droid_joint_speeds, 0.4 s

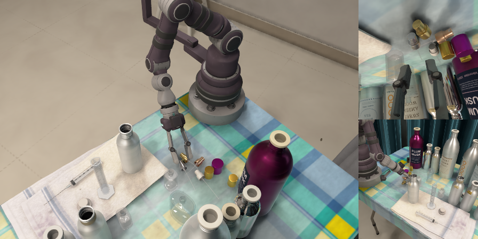R joints 11 42 -2 129 -41 4 -82, 228 104 61, 17 62 -77, -96 27 0, 24. Camera 528 435 737, -42 -48 -77, -76 65 1

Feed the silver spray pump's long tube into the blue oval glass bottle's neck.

[-0.01, 0.27, 0.01, -0.10, 0.01, -0.14, -0.10, 0.74]
